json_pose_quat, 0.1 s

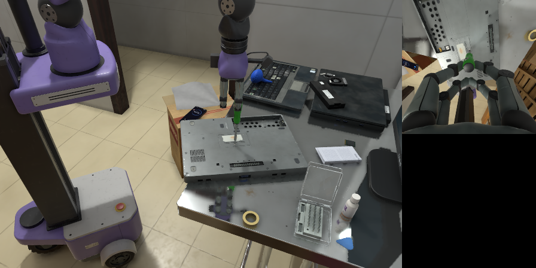R 403 -387 879, 1 1 -100, -48 -88 -1, 13, tips 18 -14 146, 18 15 145, -18 4 145, -18 -5 145. Camera 86 -946 1311, 30 71 -64, 92 -39 -1
{"arm": {"position": [0.403, -0.387, 0.879], "rotation": [0.004, -0.969, 0.248, -0.005], "gripper": 0.013, "thumb": [0.018, -0.014, 0.146], "index": [0.018, 0.015, 0.145], "middle": [-0.018, 0.004, 0.145], "ring": [-0.018, -0.005, 0.145]}}

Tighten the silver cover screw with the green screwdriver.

{"arm": {"position": [0.403, -0.388, 0.872], "rotation": [0.000, -0.968, 0.253, -0.004], "gripper": 0.000, "thumb": [0.018, 0.020, 0.124], "index": [0.019, -0.032, 0.110], "middle": [-0.018, -0.039, 0.106], "ring": [-0.018, 0.039, 0.107]}}
